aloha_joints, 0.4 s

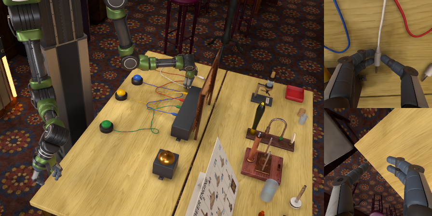R joints 14 9 99 -39 -94 -112, 502 -398 122, 0 0 -100, 0 100 0, 40, tips 0 -29 145, 12 28 147, -12 28 147. L joints 60 5 86 -33 -68 -121, 265 644 18, 0 0 -100, -37 93 0, 13, tips 0 15 143, 12 -15 145, -12 -16 145. Torso joints 681. Base. Camera 1408 -619 1277, -56 51 -65, 63 77 7
[1.039, 0.088, 1.503, -0.584, -1.181, -2.117, 0.10, 0.000, 0.015, 0.143, 0.012, -0.015, 0.145, -0.012, -0.016, 0.145, 0.250, 0.156, 1.723, -0.674, -1.649, -1.952, 0.31, 0.000, -0.029, 0.145, 0.012, 0.028, 0.147, -0.012, 0.028, 0.147, 0.681, 0.000, 0.000, 0.000]

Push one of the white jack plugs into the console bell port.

[1.039, 0.088, 1.491, -0.587, -1.171, -2.109, 0.07, 0.000, 0.008, 0.141, 0.012, -0.010, 0.144, -0.012, -0.010, 0.144, 0.249, 0.156, 1.723, -0.674, -1.649, -1.951, 0.32, 0.000, -0.029, 0.145, 0.012, 0.028, 0.146, -0.012, 0.028, 0.146, 0.681, 0.000, 0.000, 0.000]
